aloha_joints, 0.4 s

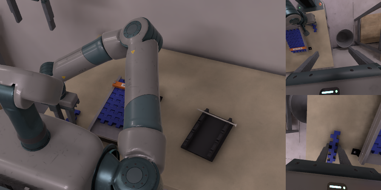R joints 101 -17 -112 102 -84 64 113, 368 201 14, 0 0 -100, 4 -100 0, 36. L joints -32 134 38 103 125 -80 36, 548 359 310, 0 0 -100, 0 100 0, 128. Torso joints 702. Base. Camera -318 -479 1215, 57 30 -76, 38 -92 -8
[-0.555, 2.342, 0.668, 1.796, 2.185, -1.401, 0.631, 1.00, 1.761, -0.291, -1.952, 1.785, -1.471, 1.113, 1.973, 0.28, 0.702, 0.000, 0.000, 0.000]

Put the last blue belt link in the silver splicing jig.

[-0.555, 2.343, 0.669, 1.796, 2.185, -1.401, 0.632, 1.00, 1.858, -0.201, -1.831, 1.886, -1.386, 1.189, 1.783, 0.21, 0.702, 0.000, 0.000, 0.000]
